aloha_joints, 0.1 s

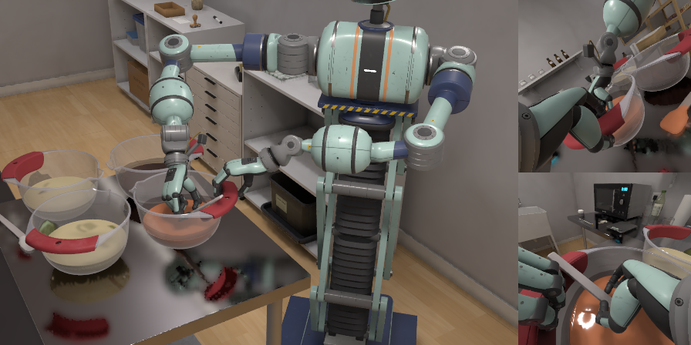R joints 85 87 -108 109 78 -26 52, 494 -397 82, 4 49 -87, 96 -25 -9, 7, tips 17 31 106, 18 62 108, 6 45 63, -10 43 56. L joints 74 -7 -93 83 45 -34 34, 443 -318 127, 11 -33 -94, -28 89 -35, 24, tips 16 -26 123, 21 -65 125, 4 -66 125, -12 -71 121. Torso joints 506. Camera 1859 98 988, -86 -20 -47, -23 97 1
[1.298, -0.114, -1.624, 1.456, 0.794, -0.601, 0.596, 0.25, 0.016, -0.026, 0.123, 0.021, -0.065, 0.125, 0.004, -0.066, 0.125, -0.012, -0.071, 0.121, 1.479, 1.513, -1.890, 1.902, 1.357, -0.453, 0.913, 0.07, 0.017, 0.031, 0.106, 0.018, 0.062, 0.108, 0.006, 0.045, 0.063, -0.010, 0.043, 0.056, 0.506]

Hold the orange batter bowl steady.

[1.302, -0.121, -1.627, 1.448, 0.806, -0.605, 0.592, 0.10, 0.017, -0.040, 0.120, 0.021, -0.057, 0.123, 0.004, -0.063, 0.124, -0.012, -0.070, 0.121, 1.479, 1.513, -1.890, 1.901, 1.360, -0.452, 0.910, 0.00, 0.017, 0.033, 0.105, 0.019, 0.058, 0.106, 0.006, 0.044, 0.063, -0.010, 0.043, 0.056, 0.506]
